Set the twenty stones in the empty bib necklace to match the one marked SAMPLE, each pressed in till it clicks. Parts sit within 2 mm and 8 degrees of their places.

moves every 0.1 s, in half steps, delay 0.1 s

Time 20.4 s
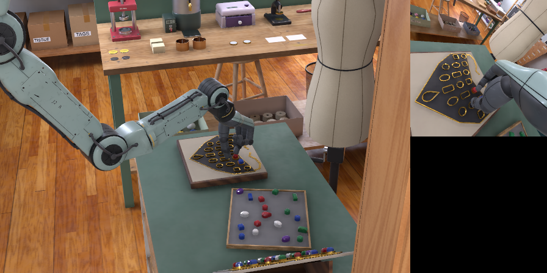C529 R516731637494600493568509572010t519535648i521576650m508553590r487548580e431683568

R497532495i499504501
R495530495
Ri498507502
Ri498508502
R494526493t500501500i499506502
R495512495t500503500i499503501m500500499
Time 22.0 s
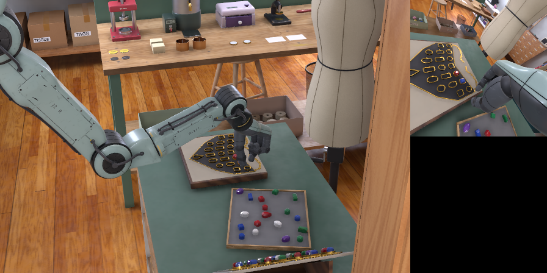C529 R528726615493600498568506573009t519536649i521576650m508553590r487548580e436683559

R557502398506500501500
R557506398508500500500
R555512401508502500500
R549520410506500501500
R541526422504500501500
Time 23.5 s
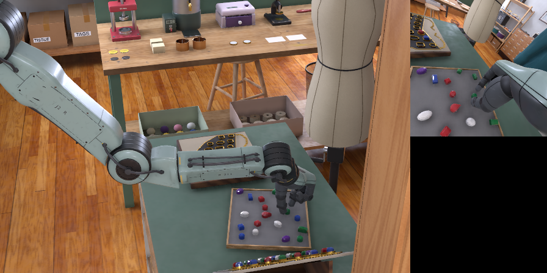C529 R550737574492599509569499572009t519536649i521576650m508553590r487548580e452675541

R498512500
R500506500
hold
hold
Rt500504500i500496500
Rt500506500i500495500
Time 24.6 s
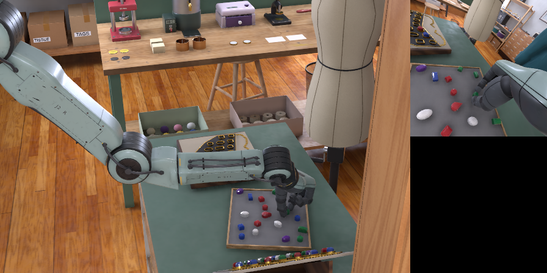C529 R550739574492599509569499572004t520539649i521571650m508552588r487548579e452675541

R500492500m500500498r500501498
R498492500r500501498
hold
hold
hold
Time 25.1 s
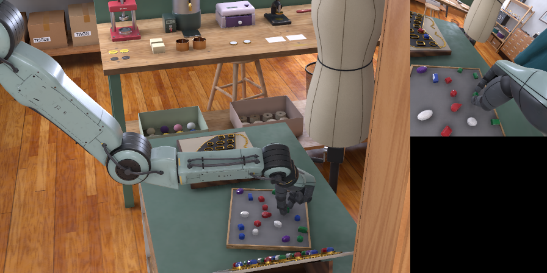C529 R550738574492599509569499572003t519539649i522571650m508552585r487549575e452675541

R502488500
R498476502
R484476520
R464484542
R446492566
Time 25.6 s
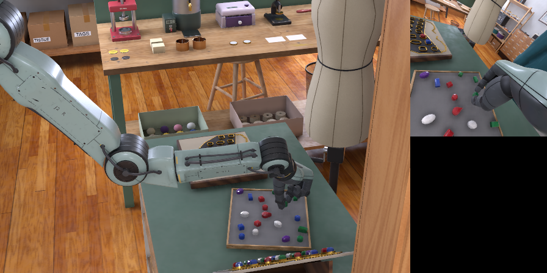C529 R548734577492599509569498572003t519539649i522571650m508552585r487549575e450677541

R435498583
R429502590
R429500590
R430494588
R432488587t502504499m500500499
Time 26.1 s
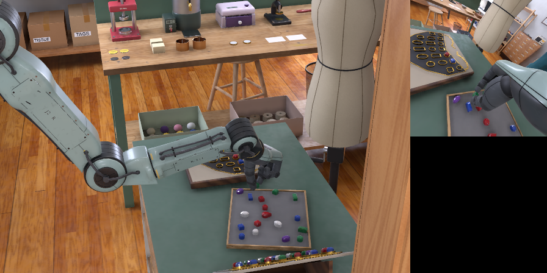C529 R529733600493599509569499572003t519539649i522571650m508552585r487549575e435686549

R430486588
R430484586
R437490580
R445498571
R460504551
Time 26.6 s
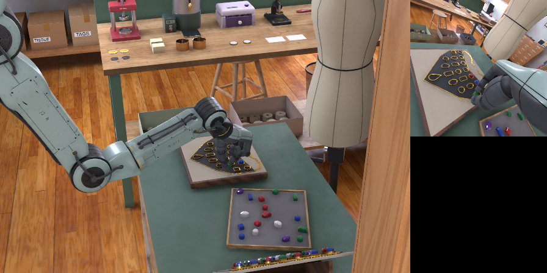C529 R511729623493599509569499572003t521540649i522571650m508552584r487549575e423690555

R472508532
R487506515
R497500505
hold
R500500500
R500502500
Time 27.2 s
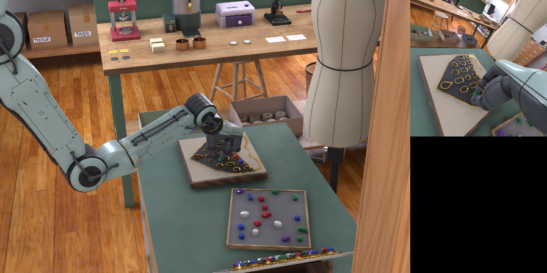C529 R506730629492599509569499572003t521540649i522571650m508552584r487549575e419691557

R500508500
R500514498
R500516498
R500512500
R500508500
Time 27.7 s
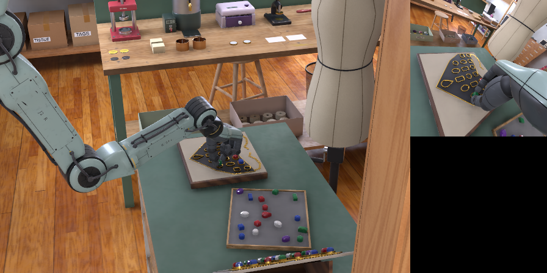C529 R506733629492599509569499572003t521540649i522571650m508552584r487549575e419691557

R500504500
R500502500
hold
hold
R500502500t500502499i500498499
Rt500501500i500499500
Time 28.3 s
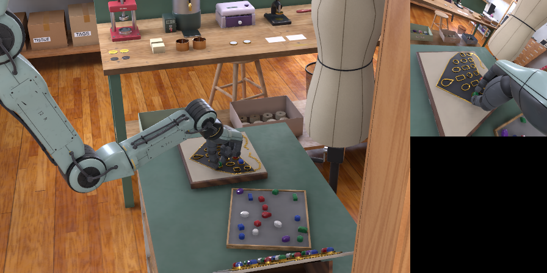C529 R506734629492599509569499572003t521540649i522571650m508552584r487549575e419691557

Rt500499500i500501500
R500498500
R500492500t500499500i500501500
R500486500t500499500i500501500
R500480500t500497500i499504500
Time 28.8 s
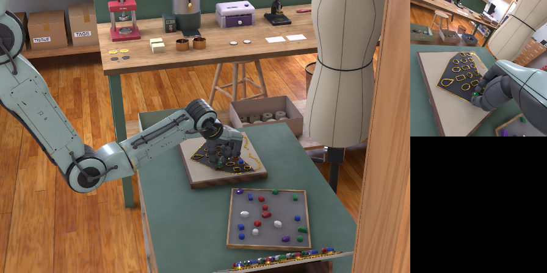C529 R506734629492599509569499572005t520538649i522572650m508552584r487549575e419691557

R498478498498498500500t500496500i499505500m500500503r500499502
R487482488482498500500i499505500r500499504
R478488480467498497500t499498500
R483500485475498497500m500500503r500500503
R493510495
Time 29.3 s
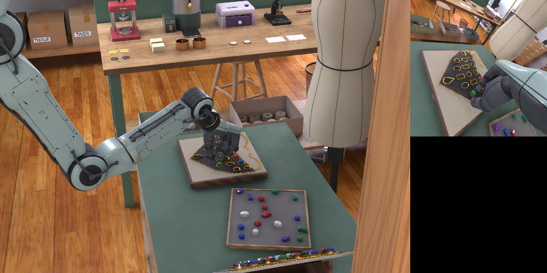C529 R503729626494600497568507573011t520535649i521577650m508552587r487548578e419691558

R500516498
R502520500
R500526498498500502500
R497532496
R495532497i499503501
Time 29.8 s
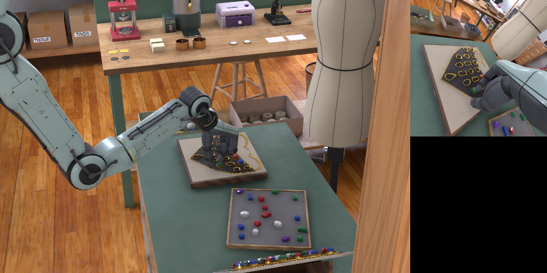C529 R503731626495600494568508573010t519534649i521575649m508552589r487548580e419691559

Ri499505502
Ri499507502
Ri498508502
R494528493t500502500i499505502
R494514493t501505499i500501501
R495498495t501512497i501494499m500500497r500500497
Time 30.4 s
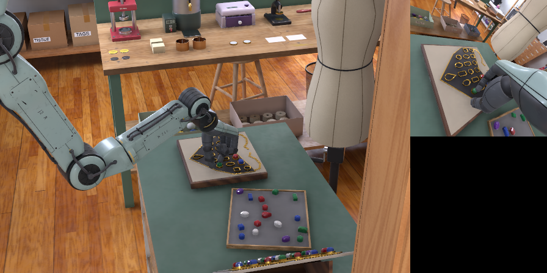C529 R503731626495600495568507573009t520535649i521574649m508552589r487548580e419691559

R497482496t499500500i500501501m500500501r500500501
R501470496t499497501m500500501r500500501
R516474476500504500500i499505501
R533488452504508499500
R549498429508510500500
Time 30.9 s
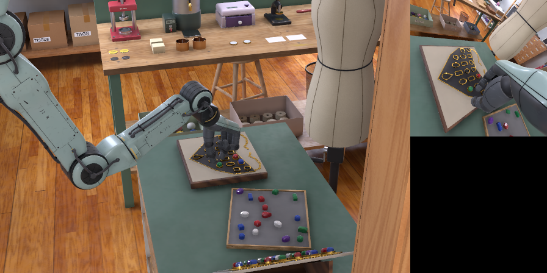C529 R505726622494600494570509571008t519537649i521576650m508552590r487549580e420690559

R560502414509514502500
R565502407508516500500
R565502407510514498500
R563506407510514498500
R563512409508514500500
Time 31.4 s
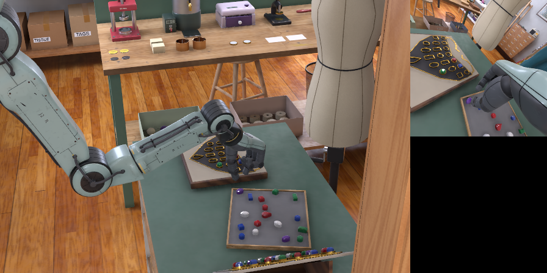C529 R522727598493600504578503562009t519536649i521576650m508552590r487549580e425690551

R559520418508512498500
R549528431506512499500
R533528450504508499500
R521522471502506498500
R508514488
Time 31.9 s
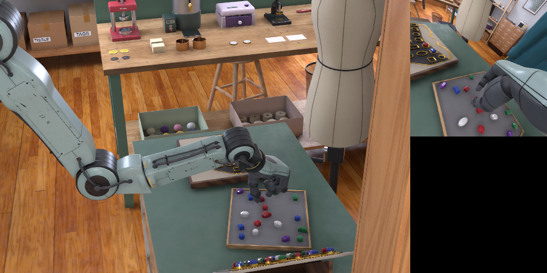C529 R535733580494599511584499555009t519536649i521576650m508552590r487549580e431688544

R501506496500500498500
hold
hold
R498508502
R498516502
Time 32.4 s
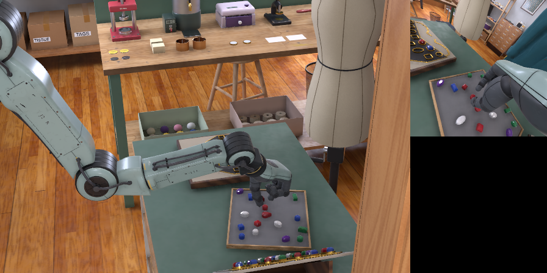C529 R536734579495599511584498554009t519536649i521576650m508552590r487549580e431688543

R500520500
R500520500
R500516500
R500512500
R500506500
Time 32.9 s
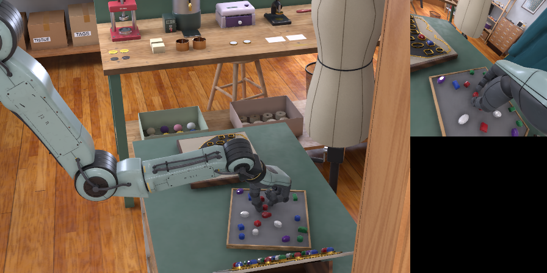C529 R536739579495599511584499554009t519536649i521576650m508552590r487549580e431688543

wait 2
Rt500502500i500499500
Rt500505500i500496500
hold
Rt500502500i500498500
Rt500504499i500497499m500500498r500500498
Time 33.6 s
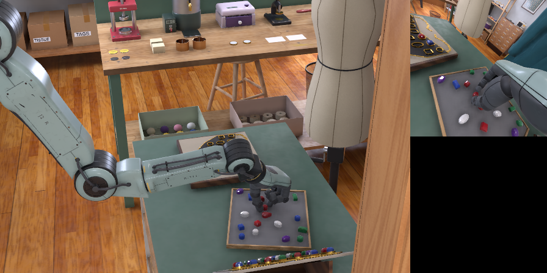C529 R535739579495599511584499554004t519539649i521573650m508552590r487549580e431688543

Rt500504499m500500497r500500497
Rm500500496r500500496
R500500500m500500497
R500498500m500500497r500501498
R500494500
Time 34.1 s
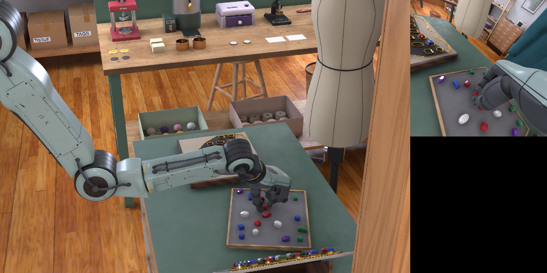C529 R535739579495599511584499554003t519540649i521572650m508553586r487549576e430688543

R500490500t501503499i500498500
R500492500
hold
hold
hold
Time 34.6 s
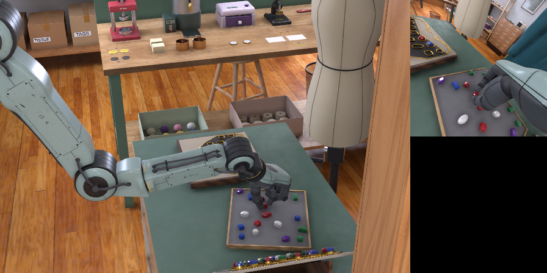C529 R536738579495599511584498554003t520541648i521572650m508553584r487549575e430688543

R500488500
R499478504
R492478530500498500500
R484484561500496500500
R476490593500492500500
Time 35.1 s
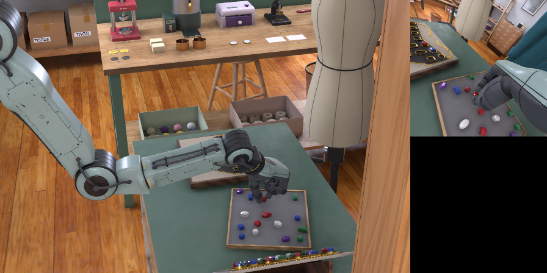C529 R534734584495599511584498555003t520541648i521572650m508553584r487549575e430688544

R471496616502488500500
R468488623502488498500
R468480621502490498500
R468480621502490500500
R468486623502488500500
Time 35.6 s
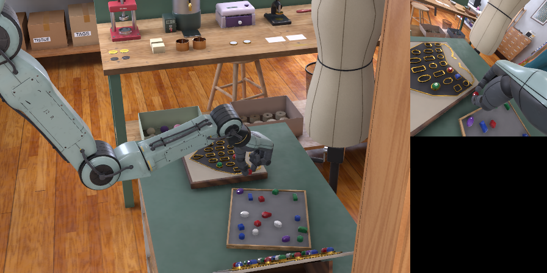C529 R526730615495599511578497563003t520541648i521572650m508553584r487549575e429688554

R468492623502488500500
R468498621504488499500
R471498614504490497500
R476500599502492498500
R482506571502494500500
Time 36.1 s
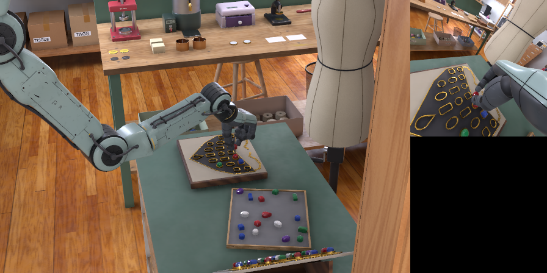C529 R517729648494599511571496571003t520541648i521572650m508553584r487549575e432683568

R489510545502496500500
R494508522502498500500
hold
hold
hold
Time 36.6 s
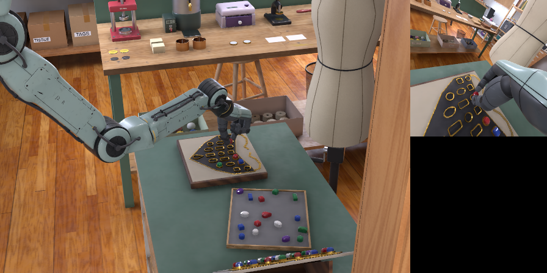C529 R515730657494599512569496573003t520541648i521572650m508553584r487549575e433681573

hold
hold
R500508498
R500516498
R500516498502500500500
R502510500
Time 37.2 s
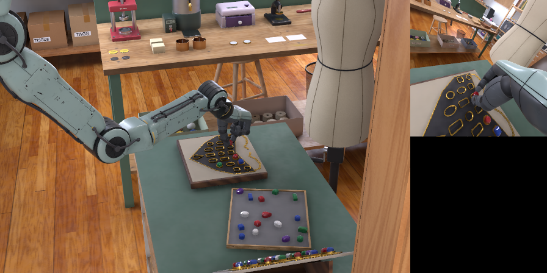C529 R515732657494599512569495572003t520541648i521572650m508553584r487549575e433681573

R500508500
R500504500
hold
hold
R500502500t500501500i500498500
Rt500499500i500499500
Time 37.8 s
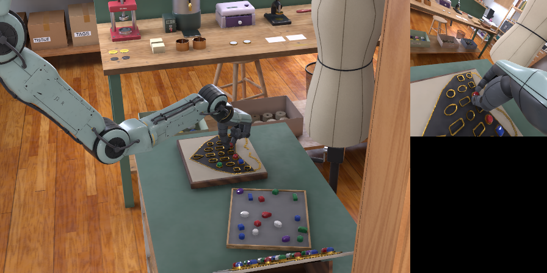C529 R515734657494599513569495572003t520541648i521572650m508553584r487549575e432681572

Ri500501500
Rt500499500
R500494500t500499500i500502500
R500486500
R500480500t500496500i499505500m500500501r500500501
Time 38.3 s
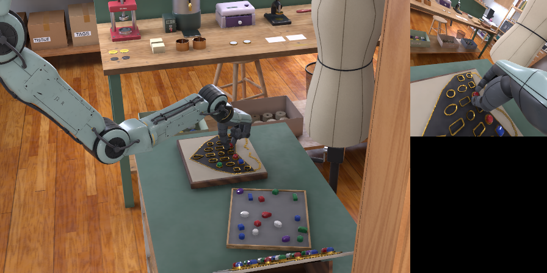C529 R515734657494599513569495572005t519539649i521573650m508553584r487549575e432681573

R498478498496500499500m500500503r500499503
R488482490476498501500
R480488482462498502500t500498500i500501500m500500503r500499503
R485498487472500502500m500500502
R495510495m500500502
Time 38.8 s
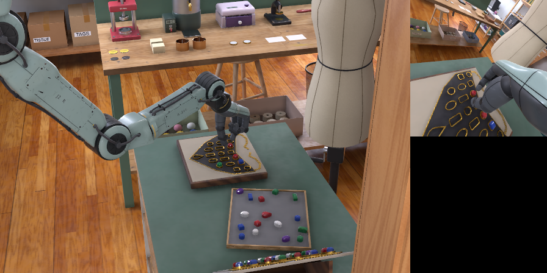C529 R513729654494600497568506573011t519535649i520578650m508553587r487548578e433679576

R500516500r500500501
R500518500
R498526498
R497534496
Ri499503501
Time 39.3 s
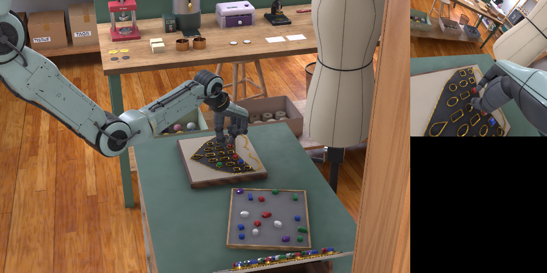C529 R513731654495600494568508572010t519535649i521575650m508553589r487548580e433679577

Ri499505501
Ri499506501
R495530495i498507502
R495528495t500502500i499505502
R495514495t501504499i500503501
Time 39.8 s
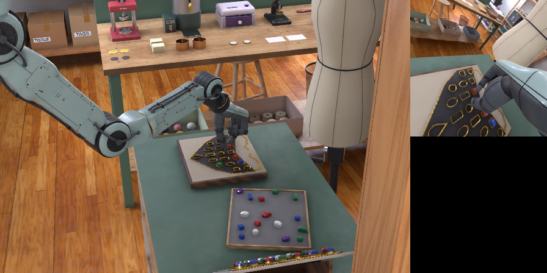C529 R513731654495600495569507573009t519535649i521574649m508553589r487548580e433679577

R495498495t501514497i501492498m500500498r500500497
R497482496t502523493i503481494m500500496r500500496
R499468494t502522493i503479493
R503472467500502500500t499490503i498509503m500500502r500500502
R511488434502506502500i498512504m500500503
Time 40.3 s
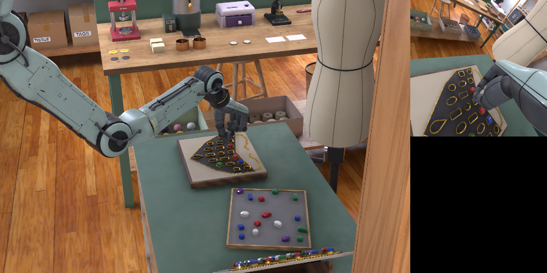C529 R512727652494600493568509572000t520550645i523564646m508553586r487548576e433679577

R519498402504510501500
R523502383506510501500t500494501m500500501
R521502375506510501500i500501500r500500501
R523502373506512501500
R523502373504512501500
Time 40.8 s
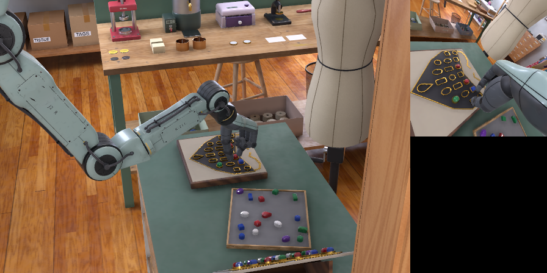C529 R518726623494600499575505566008t519537649i521576650m508553589r487548580e429686562

R523502373504512501500
R523502375506512501500
R521504375506512501500
R521506375504512499500
R522510377504512499500
